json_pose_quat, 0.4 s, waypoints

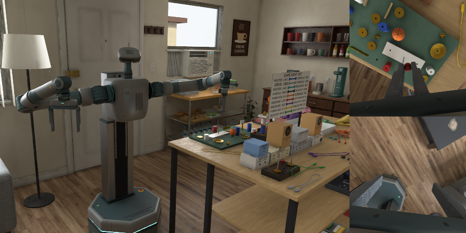R 284 -543 234, 0 -1 -100, -63 -78 0, 128. L 442 598 238, 0 0 -100, 63 -77 0, 18. Base. Camera 1847 -1093 712, -74 63 -24, 65 76 3
{"right": {"position": [0.284, -0.543, 0.234], "rotation": [0.002, 0.943, -0.334, 0.001], "gripper": 0.128}, "left": {"position": [0.442, 0.598, 0.238], "rotation": [0.001, -0.942, -0.337, 0.002], "gripper": 0.018}, "base": [0.000, 0.000, 0.000]}

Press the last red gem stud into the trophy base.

{"right": {"position": [0.282, -0.542, 0.235], "rotation": [0.002, 0.943, -0.334, 0.002]}, "left": {"position": [0.440, 0.599, 0.238], "gripper": 0.009}, "base": [0.009, -0.005, -0.004]}
